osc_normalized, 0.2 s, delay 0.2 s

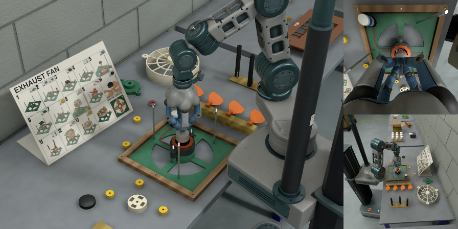R 347 189 931, 0 0 -100, -83 56 0, 5, tips 0 -12 157, 13 0 157, 0 12 157, -11 0 157. Base. Camera -609 1089 2024, 58 -52 -63, -67 -74 0

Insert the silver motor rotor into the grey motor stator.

[0.000, 0.000, 0.000, 0.000, 0.000, 0.000, 1.00, 0.000, 0.000, 0.000, 0.000, 0.000, 0.000, 0.000, 0.000, 0.000, 0.000, 0.000, 0.000, 0.000, 0.000, 0.000]
